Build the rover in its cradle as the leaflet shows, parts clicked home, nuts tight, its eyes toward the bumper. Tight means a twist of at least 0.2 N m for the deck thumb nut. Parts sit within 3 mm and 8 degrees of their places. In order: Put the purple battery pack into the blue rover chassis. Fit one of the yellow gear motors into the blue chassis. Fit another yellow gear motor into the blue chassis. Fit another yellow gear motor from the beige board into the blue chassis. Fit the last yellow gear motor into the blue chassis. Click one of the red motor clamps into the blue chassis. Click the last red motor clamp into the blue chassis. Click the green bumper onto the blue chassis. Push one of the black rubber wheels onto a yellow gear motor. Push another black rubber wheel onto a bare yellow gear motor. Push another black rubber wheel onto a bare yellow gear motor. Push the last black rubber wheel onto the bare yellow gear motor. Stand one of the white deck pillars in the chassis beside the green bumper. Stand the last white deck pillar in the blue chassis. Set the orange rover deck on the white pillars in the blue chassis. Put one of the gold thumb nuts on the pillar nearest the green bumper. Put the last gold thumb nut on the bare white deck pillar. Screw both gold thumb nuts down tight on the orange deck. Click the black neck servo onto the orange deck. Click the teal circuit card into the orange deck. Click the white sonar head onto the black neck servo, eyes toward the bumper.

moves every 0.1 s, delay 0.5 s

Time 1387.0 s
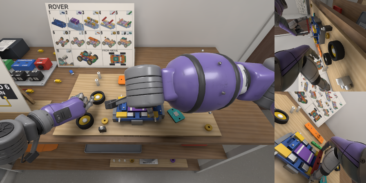C550 R515593314526597500497500600056t516498625i515594626m507545563r490544555e578550294 L449597316477550583403500474060t515504624i515402625m506456574r490460566e379539236 E500550

R500503500
hold
hold
R500502500t501537498e500497501
R500505500e499495501
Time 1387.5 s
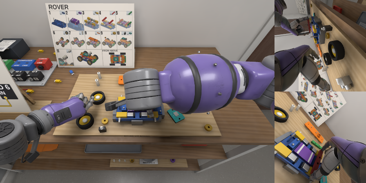C550 R515595314527596501498499600056t516498625i515594626m507545563r490544555e578549295 L449597316477550583403500474060t515504624i515402625m506456574r490460566e379539236 E500550

R500507499e499496501
R500508500e499496501
R500510500e500499501
R501510500
R501509500
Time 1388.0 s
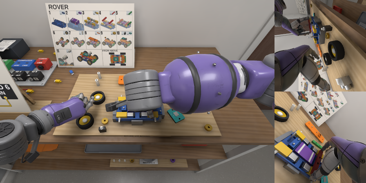C550 R515596314527596501498500600056t516498625i515594626m507545563r490544555e578547295 L449597316477550583403500474060t515504624i515402625m506456574r490460566e379539236 E500550

Rt504537499
R502507500
R502504499e501494501
R502502500e500491501
R501502500e500492501
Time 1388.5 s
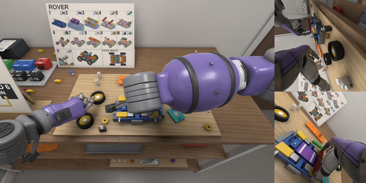C550 R514597315527596501498499600057t512497624i513594626m507545563r490544555e577545296 L449597316477550584403500474060t515504624i515402625m506456574r490460566e379539236 E500550

R501502500e500494501
hold
hold
hold
R500501500t501528501i502473500
R500500500500500500500t500509501i500491501e499494501
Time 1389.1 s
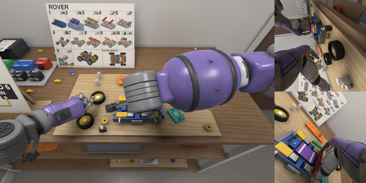C550 R515597314527596501498499600057t514497625i514594626m507545563r490544555e577541297 L449597316477550583403500474060t515504624i515402625m506456574r490460566e379539236 E500550

Rt500499500i500501500e499489502
Rt500499500
Rt500499500i500502500
R500499500t500499500i500502500
R500498500t500498500i500502500
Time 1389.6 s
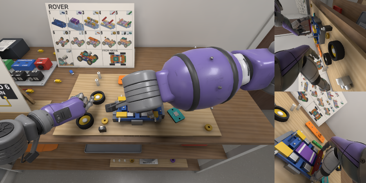C551 R515596314527596501498499600057t514497625i515594626m507545563r490544555e577540297 L449597316477550583403500474060t515504624i515402625m506456574r490460566e379539236 E500550

R501495500
R504488503500497500500i500502500m500499503r500499502e507488498
R508481507500493500500t501500500i501502500m500499507r500497506
R514481512500487500500t501500500i501502500m500499509r500497507
R519486516500483500500t501497499i500503499r500498507
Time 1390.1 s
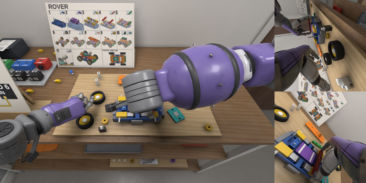C551 R515596314527596501498499600062t514494624i514597626m507545563r490544555e577538297 L449597316477550583403500474060t515504624i515402625m506456574r490460566e379539236 E500550

R522490519500481500500i500503499m500500505r500499505
R523493520500480500500
R523496519500480501500r500500502
R523499519500481501500
R524502520500481500500e529496475
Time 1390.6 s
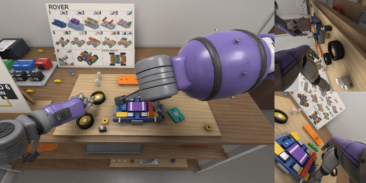C551 R519589318527596505485499599064t514493624i515601625m507543570r490541561e583533295 L449597316477550583403500474060t515504624i515402625m506456574r490460566e379539236 E500550

R524505520500480500500
R523507519500480500500
R524507520499480500500
R523507520499481500500
R524506521500480501500
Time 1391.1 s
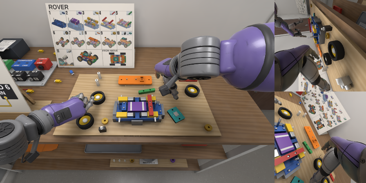C550 R532587329523596514448500586068t515490623i515602625m507543574r490540566e605529280 L449597316478550583403500474060t515504624i515402625m506456574r490460566e379539236 E500550

R524507520500480501500
R525507520501480500500
R524508520500480500500
R523508520500480500500
R523509520500480500500
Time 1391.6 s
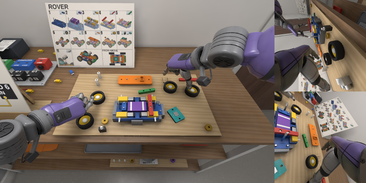C551 R543590340517597520422501562068t515490623i515602625m507543574r490540566e613529272 L449597316477550583403500474060t515504624i515402625m506456574r490460566e379539236 E500550

R522510520500480500500
R522511519500480500500
R520512518501481500500
R516515514501485500500e484511516
R510516509500490500500
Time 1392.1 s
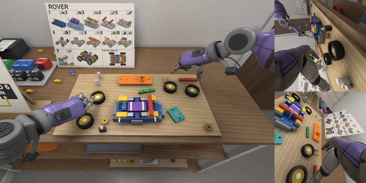C551 R556594351508597524405500531068t515490623i515602625m507543574r490540566e613533272 L449597316477550583403500474060t515504624i515402625m506456574r490460566e379539236 E500550

R505511504500495499500
R502505502
hold
hold
R500507500
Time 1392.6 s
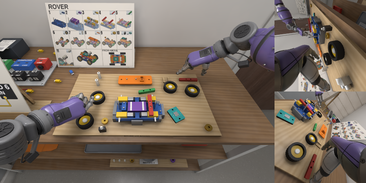C551 R565601359500597525400499502068t515490623i515602625m507543574r490540566e605540280 L449597316477550583403500474060t515504624i515402625m506456574r490460566e379539236 E500550

R501514500t500507501i500498500
R500518500t500509501i500495500
R500515500i500496500
R500509500t500506500i500500499
Rt501507501i500501500
Rt501510502i500498501m500500499r500500498
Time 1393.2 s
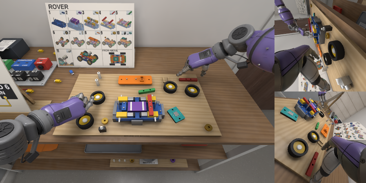C550 R565604359500597526400500501068t515490623i515602625m507543574r490540566e604542281 L449597316477550583403500474060t515504624i515402625m506456574r490460566e379539236 E500550

Rt502512502i501494501m500500497r500500497
Ri501491501
Rt501511501i501488502m500500497r500501498
R499500499t501512500i500487502m500500498r500501498
R494492496500503500500t501514501i500486503m500500498r500501498
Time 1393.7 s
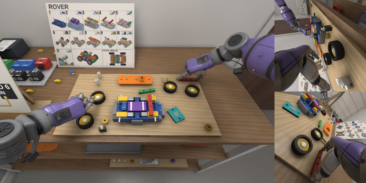C550 R565609359500597526400500501058t514497624i515596626m507543574r490540566e603544281 L449597316477550583403500474060t515504624i515402625m506456574r490460566e379539236 E500550

R488483493500507500500t502515501i501485503
R478480487500513500500t501517501i501483502m500500498r500500499e516481487
R471484482500517500500t501518500i501482502r500500499e515478488
R466486479500519500500t500520501i500481502
R466487480500520501500t500521500i500480502r500500499
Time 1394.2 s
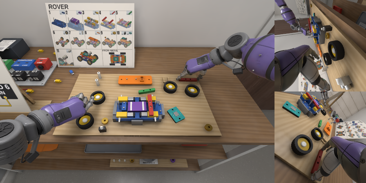C550 R565609359501597526400500501056t514499625i515597626m507543570r490541562e603544281 L449597316477550583403500474060t515504624i515402625m506456574r490460566e379539236 E500550

R465487479500520501500t501522500i501479502m500501499
R465488479499520501500t501523500i501477502r500501499
R466488480499519501500t501524500i502476502r500501499
R466488480500519501500t501525500i501474502m500500499
R467488480500520500500t501523498i501481499r500500499
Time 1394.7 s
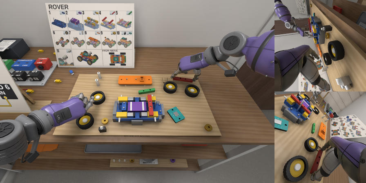C551 R552600351508596525404501528055t515499625i515596626m507544568r490541560e610532275 L449597316477550583403500474060t515504624i515402625m506456574r490460566e379539236 E500550

R466488481500521500500t502532491i503470489m500500499r500500499
R467488482500520500500t499498500i499488498m500499508r500498507e476497521
R479492489500513500500t499496501i499493499
R493497496t498492504i498504503
Rt499500501i500497500
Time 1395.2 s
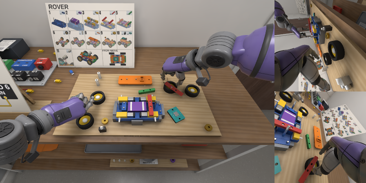C551 R534594340515597521419500559022t516522625i516573628m507544566r490542559e607527279 L449597316477550583403500474060t515504624i515402625m506456574r490460566e379539236 E500550

Rt500504500
Rt500507500i500495500
Rt500506500i500496500
R500500500t500505500i501496500
Rt500503500i500498500
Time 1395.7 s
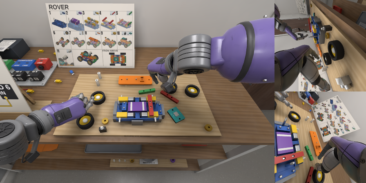C551 R524590334520597517435500576006t515529624i516558625m507543574r490540566e600527285 L449597316477550583403500474060t515504624i515402625m506456574r490460566e379539236 E500550

R501499500t500495500i499510500
R502498500499500501500t500489500i498516500
R503497500499499501500t500484500i499521500
R504497500499499502500t500482500i499520500
R505498500499499502500t500482500i500519500
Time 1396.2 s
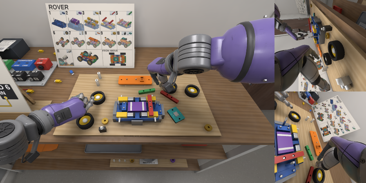C551 R524590334520597517435500576000t515537624i517552626m507543574r490540566e600527284 L449597316477550583403500474060t515504624i515402625m506456574r490460566e379539236 E500550

R506499500498499502500t500481500i500518500
R506501500498498502500t500481500i500518500
R506502501498498502500t500481499i500518499
R506504500497498502500t500485499i500514499
R507505500497499502500
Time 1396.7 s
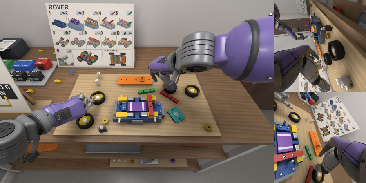C551 R525589334518597516434500575025t515519625i515575626m507543574r490540566e603526283 L449597316477550583403500474060t515504624i515402625m506456574r490460566e379539236 E500550

R506506500498499503500
R506506500498498503500
R507506501498498503500
R507506501497498503500
R506507500497498502500
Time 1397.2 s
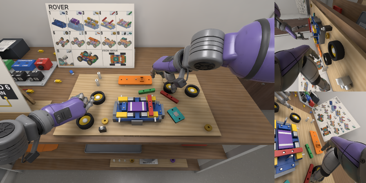C551 R528590334514598513432501573063t515494624i515601625m507543574r490540566e605526280 L449597316477550583403500474060t515504624i515402625m506456574r490460566e379539236 E500550

R506507500498498502500
R506507500498499503500
R507506500497499503500
R507506500497498502500
R506506500498498502500
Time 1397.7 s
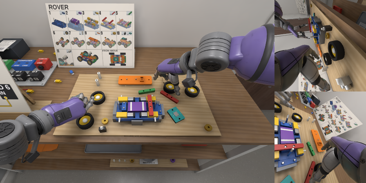C551 R532593334509599508429500571067t515490624i515601625m507543574r490540566e609528277 L449597316477550583403500474060t515504624i515402625m506456574r490460566e379539236 E500550

R505506500498498502500
R506505501498499502500
R506504501498499502500
R505504500499499502500
R504505500499499501500
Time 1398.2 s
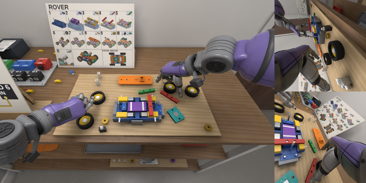C551 R535597334505600504427501569067t515490624i515601625m507543574r490540566e611530275 L449597316477550583403500474060t515504624i515402625m506456574r490460566e379539236 E500550

R503506500499499501500
R501505500
R501505500e499499501
R500505500
R500504500
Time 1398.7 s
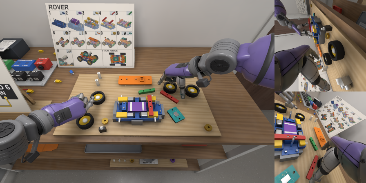C551 R537599334501600501426500567067t515490624i515601625m507543574r490540566e612531273 L449597316477550583403500474060t515504624i515402625m506456574r490460566e379539236 E500550

R500503500
hold
hold
R500501500
R500507500
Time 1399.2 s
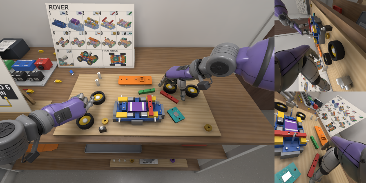C550 R538602334500600500425500566067t515490624i515601625m507543574r490540566e612532274 L449598316477550583403500474060t515504624i515402625m506456574r490460566e379539236 E500550

R500514500t500505501i500498501
R500517499t500507501i500496501
R500515500i500496500
R500509500t500504500i500497500
Rt500499500i500497500
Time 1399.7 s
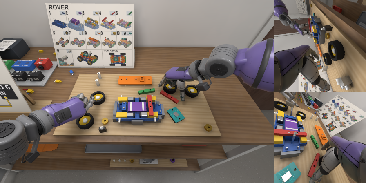C550 R538603334500600500425500566067t515490624i515601625m507543574r490540566e612532274 L449598316477550583403500474060t515504624i515402625m506456574r490460566e379539236 E500550

Rt500507501i500494501
Rt500521502i500480503m500500497r500500498
Rt501535500i501468501r500500497
Rt502537499i502465500m500500497
R499498500499501500500i502465499m500500497r500500497
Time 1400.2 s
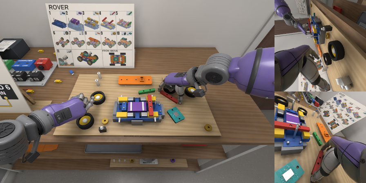C550 R538610334500600500425500566059t515496624i515597625m507543574r490540566e611535275 L449598316477550583403500474060t515504624i515402625m506456574r490460566e379539236 E500550

R495487498499503500500m500500497r500500497
R488473495500506500500m500500497
R477464490500512500500m500500497r500500497
R467462486500517500500e491486511
R460462483500520500500t501536499m500500497r500501497e481484520
R458465482500520500500
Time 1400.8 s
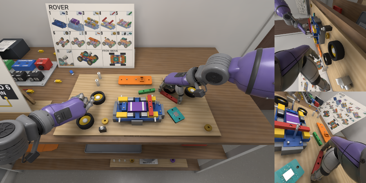C551 R538609333500600499426500567056t515498625i515595626m507543570r490540562e611535275 L449598316477550583403500474060t515504624i515402625m506456574r490460566e379539236 E500550

R456469481500520500500
R455473482500520500500m500501498r500501499
R455481481500520500500
R457492481500520500500e443492530
R461511483499520500500m500501499r500501499e442502526
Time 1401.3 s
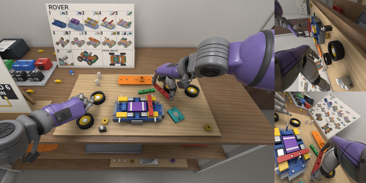C550 R523590327500600500446500584056t515498625i515595626m507544566r490541558e604527281 L449597316477550583403500474060t515504624i515402625m506456574r490460566e379539236 E500550

R466526486499519500500e443513520
R475532489500515500500
R485528494501509500500
R494519497500504500500
hold
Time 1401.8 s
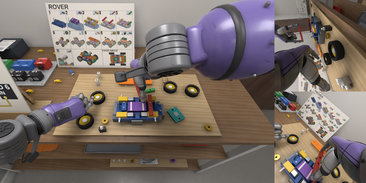C550 R500580317500600500479499598056t515498625i515595626m507545563r490542557e579524297 L449597316477550583403500474060t515504624i515402625m506456574r490460566e379539236 E500550

hold
L500500500
hold
R500502500t500536499
R500504500500499499500
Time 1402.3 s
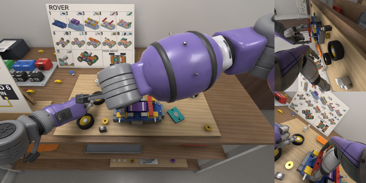C551 R491594313500600500498500600057t515498625i515595626m507545563r490543556e565532300 L449598317477550583403500474060t515504624i515402625m506456574r490460566e379539236 E500550

R500505500
R500505500
hold
R500502500
hold
hold
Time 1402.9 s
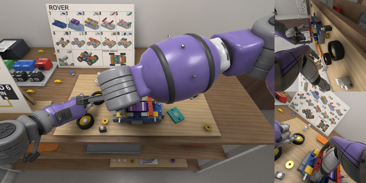C551 R491595314501600500497500600057t514498625i515595626m507545563r490543556e565533300 L449598317477550583403500474060t515504624i515402625m506456574r490460566e379539236 E500550

R500502500
R500505500
R501506500
R501508500
R501510500
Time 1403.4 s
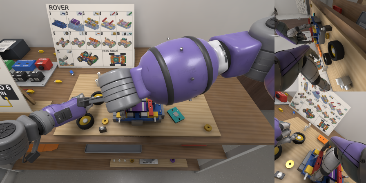C551 R491596314501600500497500600057t514498625i515595626m507545563r490543556e565534300 L449598317477550583403500474060t515504624i515402625m506456574r490460566e379539236 E500550

R501510500
R501510500
R501509500
R501507500
R501504500
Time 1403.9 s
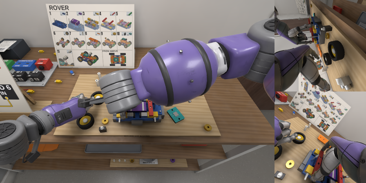C550 R491597314500600501497499600057t514498625i514594626m507545563r490543556e565535301 L449598317477550583403500474060t515504624i515402625m506456574r490460566e379540237 E500550

R501503500
R501502500e501496501
R501501500e501496501
hold
hold
hold
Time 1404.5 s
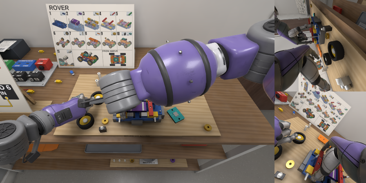C550 R491597314500600500497500600057t513498625i514594626m507545563r490543556e565535301 L449598317477550583403500474060t515504624i515402625m506456574r490460566e379540236 E500550

R500501500500500500500t502528501i502474501
R500500500t500509501i500491501
R500499500t500499500i500501500
Rt500499500i500501500
Rt500498500i500501500
hold
R500498500
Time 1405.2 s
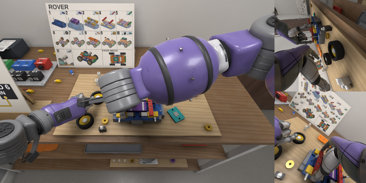C551 R491596313500600500497500600060t514496625i515596626m507545563r490543556e565533300 L449597316477550583403500474060t515504624i515402625m506456574r490460566e379539236 E500550

R501495500 L502499501499500500500
R507488502499499502500 L515493506495500499500
R515481505499497505500 L530486513490500497500
R529480511497495509500t500499500i500502500m500499505r500498504 L543484517485501496500
R541484516496493513500t501501499i500500499m499498512r500497510e572496472 L550486519483502496500
R548490518496492515500t501507499i500494499e577501461 L552492519482502496500
R551494518496492516500t501505501i500496501e573503453 L553496520482501496500
R550501518495492516500t501514501i501487501m500501500r500501500e561507451 L552500520482501496500
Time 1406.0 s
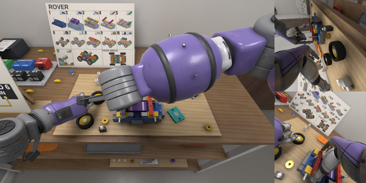C550 R493592314498600500496500600061t514495625i515597626m507545563r490543556e571530299 L453596318478554581403500474060t515504624i515402625m506456574r490460566e380540242 E500550

R550503519495491516500t500503500i500497500m501500500r500500501e549506452 L552500520483501496500
R550506519495491516500t500500499i500502499r500500501e537505457 L552503520483501496500e544490545
R551507519495492516500t500498499i500503499m500500501 L552506520482501496500
R550507519496492516500t501509500i501491500m500500499r500500499 L550509520483501495500
R550509520496492516500t500501500i500501500m499500500r500501500 L547515519484501495500
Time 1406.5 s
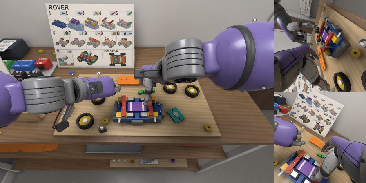C551 R514586322476597491482504598054t515499625i515594626m506543574r490540566e606531280 L479592327485578561403499476060t515504624i515402625m506456574r490460566e395539272 E500550

R548510519496492515500t500503500i500499500r500501500 L534518514488501497500
R548512519496491516500t499496499i499504499m500500501r500500501 L521519509492500498500
R546514518496491516500 L509513504
R542516516496492515500t500498500
R531517512498494511500t500499500i500501500 L500500500500500499500
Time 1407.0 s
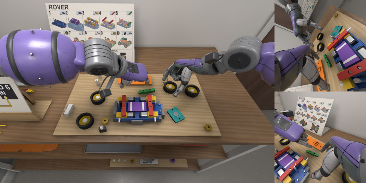C550 R536589330454586479467506594046t515505625i515588626m506544574r490540566e618534265 L503595336491592537402499478060t515504624i515402625m506456574r490460566e415536290 E500550

R520518507499496507500 L499500500
R508512503
hold
hold
hold
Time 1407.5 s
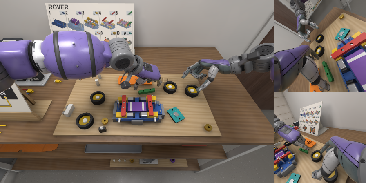C551 R560595339437569465453502588046t515505624i515589625m506543574r490540566e616546266 L514602340494597525402499479060t515504624i515402625m506456574r490460566e427540295 E500550

L500507500
L500514499t500497500i500503500e502504500
L500517499t500494500i500505500
L500514500i500505500
L500510500t500495500i500505500
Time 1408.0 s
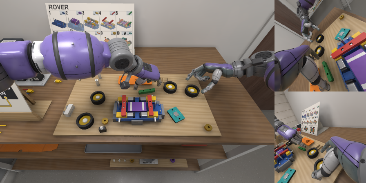C550 R565599341434565462450500586047t515504624i515590625m506543574r490540566e612550269 L514602340495597525402500479060t515504624i515402625m506456574r490460566e426540295 E500550

L500503500501501500500t500495500i500505500
Lt500495500i500505500
L499500500500500500500t500493501i500506501
Lt500480500i501520500m500500498r500500498
Lt502467497i503533497m500500497r500500497
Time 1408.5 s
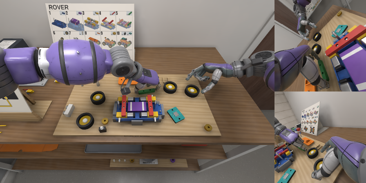C551 R565600341434565462450500586047t515504624i515590625m506543574r490540566e612550269 L514609340495597525402500479051t515498624i515408625m506456574r490460566e427543295 E500550

L500498500t502464495i503536495m500500497
L501488498500497500500t502464495m500500497r500500497
L503476496500492500500m500500497r500500497
L504471492500487500500m500500497
L506473489500483500500i503536495m500500497r500500497
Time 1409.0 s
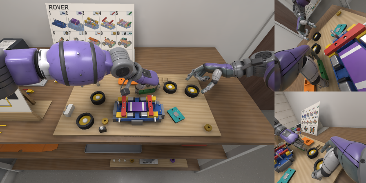C550 R565600341434565462450500586047t515504624i515590625m506543574r490540566e612550269 L514609340495597525402500479048t515496625i515410626m506456573r490460565e427543295 E500550

L506473488500480500500
L507473486500479500500t503464495m500500497r500499497
L507475485500480500500e513487506
L509475484500480500500m500500497r500499498
L508476484500480501500
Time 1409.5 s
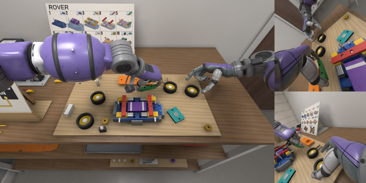C550 R565600341434565462450500586047t515504624i515590625m506543574r490540566e612550269 L515598337491597524407500463047t515495625i515411626m506456568r490460560e427539295 E500550

L508476483500480501500
L508476483500479500500m500499499r500499499
L508479483500479500500
L508485484500480500500
L507494486500481501500e527494504
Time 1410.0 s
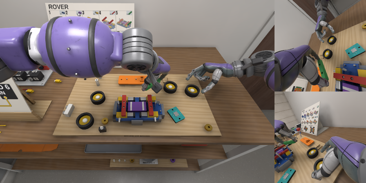C551 R565599341434565462450500586047t515504624i515590625m506543574r490540566e612550269 L518585329483597519426500432047t515495625i516411626m506456564r490458557e433533298 E500550

L506504488500480501500e527498503
L505513490500480500500
L505521491500479500500e526508501
R500501500 L504527492500480500500e525505500
L504529493500481500500e525504499
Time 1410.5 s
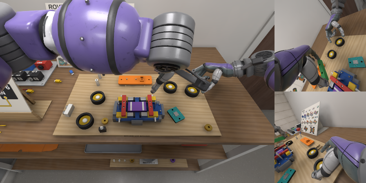C550 R565599341434565462450500586047t515504624i515590625m506543574r490540566e612550269 L522576320477597512456500410047t515495625i516411626m506455563r490458556e447528301 E500550

L504530493500482500500t504464495i502536495r500499500e523508498
L502530495500488501500e516514498
L501527498500494500500e508515498
L500517500
hold
